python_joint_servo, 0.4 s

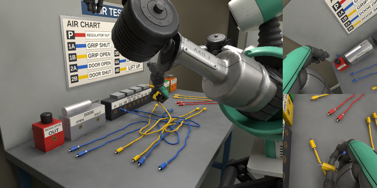R joints 121 31 -122 95 -97 89 10, 580 -205 63, 52 2 -86, -45 -85 -29, 2, tips 16 35 106, 20 57 107, 7 45 62, -10 43 56, -22 42 51. L joints 133 45 -61 85 84 -115 37, 470 239 487, 0 0 -100, -100 0 0, 96, tips 15 12 123, 21 -106 124, 4 -106 125, -13 -107 122, -28 -104 102. Torso joints 195. Base. Camera 39 727 404, 54 -80 -27, -83 -56 0
right.servo_j([2.113, 0.545, -2.125, 1.650, -1.688, 1.558, 0.176])
right.gripper.move(0.002)
right.move_thumb(0.016, 0.035, 0.106)
right.move_index(0.020, 0.057, 0.107)
right.move_middle(0.007, 0.045, 0.062)
right.move_ring(-0.010, 0.043, 0.056)
right.move_little(-0.022, 0.042, 0.051)
left.servo_j([2.320, 0.791, -1.061, 1.480, 1.465, -2.015, 0.650])
left.gripper.move(0.096)
left.move_thumb(0.015, 0.012, 0.123)
left.move_index(0.021, -0.106, 0.124)
left.move_middle(0.004, -0.106, 0.125)
left.move_ring(-0.013, -0.107, 0.122)
left.move_little(-0.028, -0.104, 0.102)
torso.move(0.195)
base.move(0.000, 0.000, 0.000)

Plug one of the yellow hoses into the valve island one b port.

right.servo_j([2.101, 0.571, -2.067, 1.735, -1.765, 1.383, 0.057])
right.gripper.move(0.000)
right.move_thumb(0.020, 0.044, 0.101)
right.move_index(0.021, 0.046, 0.101)
